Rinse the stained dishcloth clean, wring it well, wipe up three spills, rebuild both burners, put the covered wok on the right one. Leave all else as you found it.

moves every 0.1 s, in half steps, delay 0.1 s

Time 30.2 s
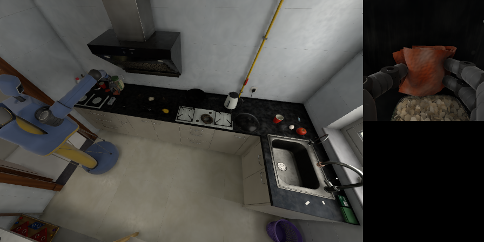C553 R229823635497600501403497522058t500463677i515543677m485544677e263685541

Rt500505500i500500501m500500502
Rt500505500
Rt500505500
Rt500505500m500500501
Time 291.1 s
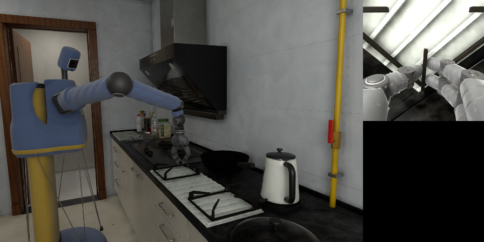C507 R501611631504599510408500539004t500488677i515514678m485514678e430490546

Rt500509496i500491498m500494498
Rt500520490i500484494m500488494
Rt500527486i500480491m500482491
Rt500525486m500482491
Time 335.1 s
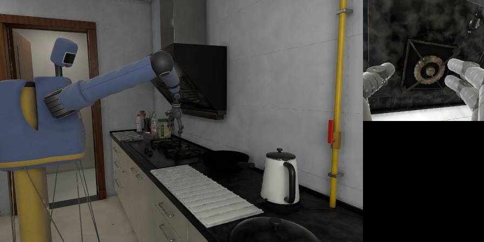C507 R491569681492595529450471582083t500441677i515547677m485546676e479467553

R488454403500530522500t500509500i500492488m500495493e481512392
R496460399500530522500t500511493m500496493e478518390
R506466398500532522500t500512488i500497494m500497494e475520393
R516474396500532522500t500512484e471524395
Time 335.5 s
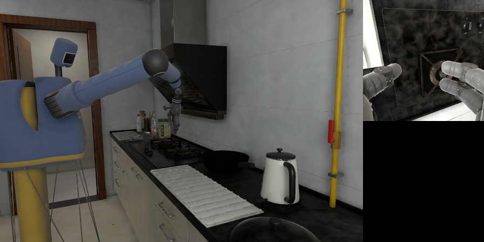C507 R489560660485593532474465590059t500454673i515536663m485536664e474468530

R526482397499530520500t500510493i500497497m500498498e470530402
R534490397499530520500t500498501i500500499m500500499e469532410
R540496398499530520500t500499499e468530416
R543498402501530520500t500502497i500499499m500498499e468530424
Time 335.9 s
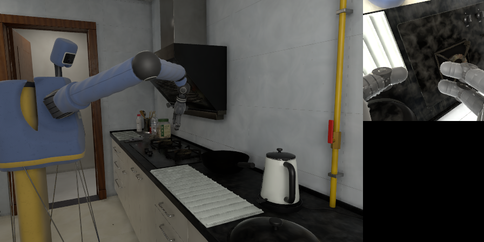C507 R495557638479590537501462593049t500462665i515534660m485534660e467474508

R548502405501530520500t500507498i500495498m500494498e471532434
R556504408499532520500t500500499i500501500m500501500e475530445
R561510415499532520500t500498498i500502501e481528458
R569516424499532520500e490526473
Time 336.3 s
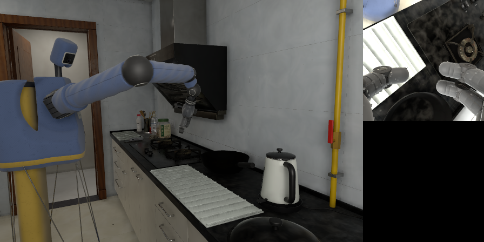C507 R507558618475586544528463589044t500466661i515532659m485532659e461480493

R576522431499530520500t500499498e498524486
R582524440499530518500t500500499e506524499
R587528448501532518500e514524512
R590532455501530518500
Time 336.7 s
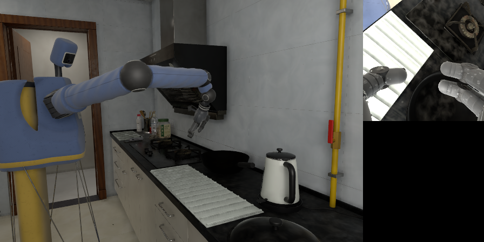C507 R524563604473582550553469579048t500464659i515534660m485534659e460485490

R590532457499530518500
R591532459499530516500
R593532459501530516500
R591532459501530516500
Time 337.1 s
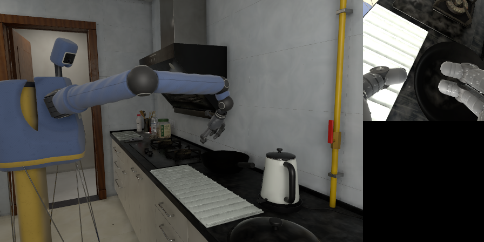C507 R544571594473578556572478565048t500464659i515534660m485535659e465489495

R591534459499532518500e539514567
R591534461499532518500e541504578
R593530461501530516500e545510594
R591532459501530516500
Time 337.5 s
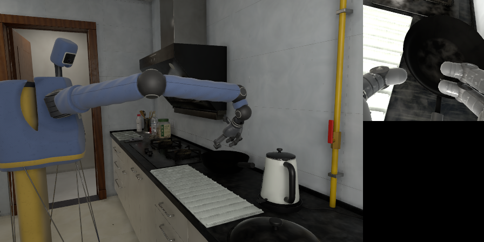C507 R564579585475574563587490547048t500464659i515534660m485535659e472492508

R583530464498528514500e551536615
R567524473498524512500e538536597
R544510483499516506500e526534571
R517502491e515528542
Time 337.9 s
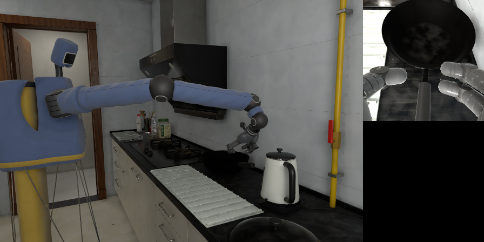C507 R581585577478571567595500530048t500464659i515534660m485535659e480496528

Re507518521
hold
R495498505500500500500
hold
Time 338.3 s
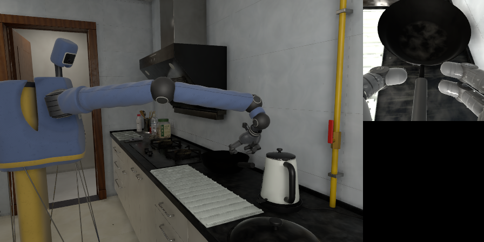C507 R582585576480571567596500529048t500464659i515534660m485535659e482498531

hold
R492516501
R490536502500502500500
R490552502
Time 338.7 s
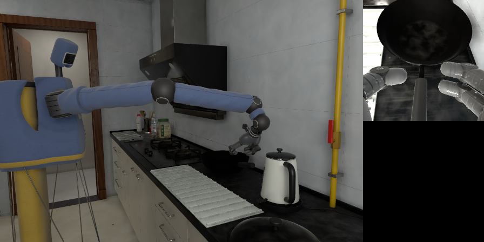C507 R582588577479571567596500529048t500464659i515534660m485535659e482499532

R492556501
R492554501
R494546501
R496538501
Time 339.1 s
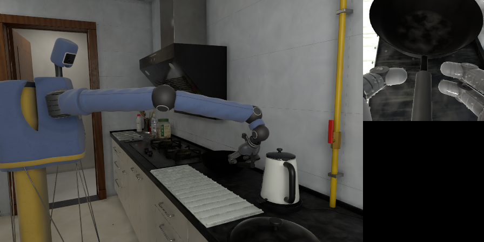C507 R581600577479571568596501529048t500464659i515534660m485535659e482507531

R494532501
R494518503
hold
hold
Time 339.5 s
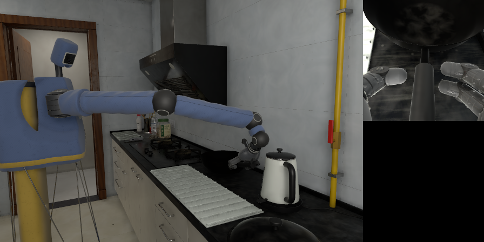C507 R581606577480571568596500529048t500464659i515534660m485535659e483512532

hold
Rt500505500i500495500m500495501
hold
Rt500504500i500495500
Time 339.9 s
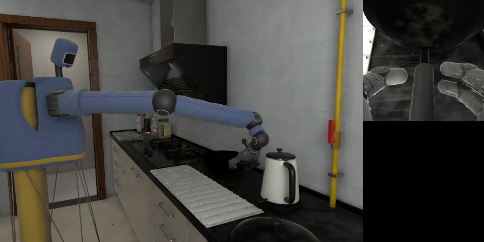C507 R581606577480571568596500528044t500466659i515532660m485533660e483512532

Rt500505500i500495500m500495500
Rt500505500i500495500m500495500
Ri500495500m500495500
Rt500503500i500495500m500495500
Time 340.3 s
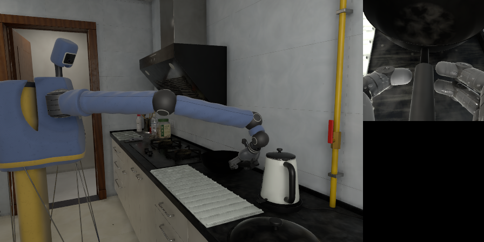C507 R581606577480571568596500528032t500472659i515526660m485527660e483512532

Rt500502500i500495501m500495500
Rt500503500i500495501m500495500
Rt500503500i500501500m500495500
Rt500504500m500495500
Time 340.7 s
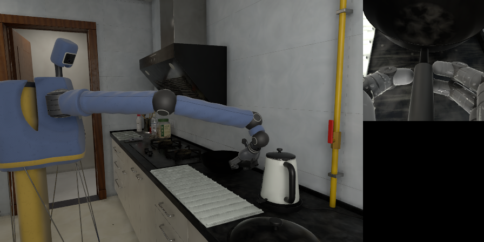C507 R581606577480571568596500528024t500475659i515521661m485521660e483512532

Rt500499500m500495500
Rm500495500
Rm500495500
Rm500495500
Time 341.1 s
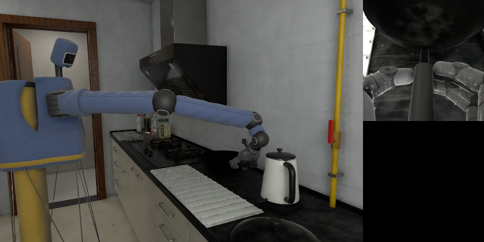C507 R581606577480571568596500528022t500475659i515524660m485515660e483512532

Rm500495500
Rm500495500
Rt500505498i500498499m500498499
Rt500511495i500492497m500494496
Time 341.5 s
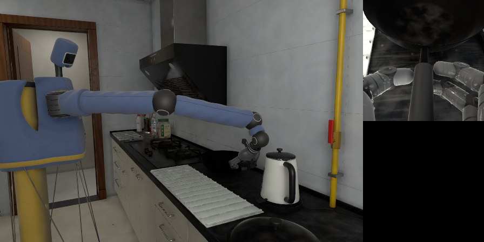C507 R581606577480571568596500528020t500475659i515524660m485509660e483512532

Rt500516492i500487494m500490493
Rt500512494i500490496m500492495
Rt500510495m500494497
Rt500511495i500488496m500494497
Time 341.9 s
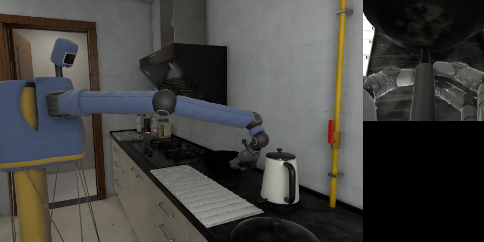C507 R581606577480571568596500528011t500480657i515522659m485506658e483512532

Rt500513494i500487495m500493496
Rt500514493i500485494m500492495
hold
Rt500515492i500483493m500491495
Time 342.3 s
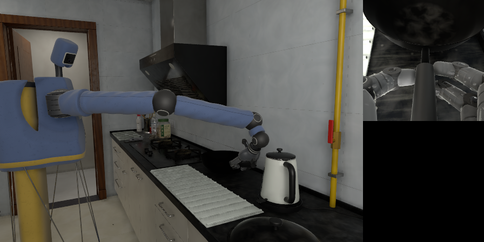C507 R581606576480571568596500528010t500481657i515522659m485505658e483512532

R492492503502500500500
R492488503504500501500
R492486501508500501500
R494484503509500503500
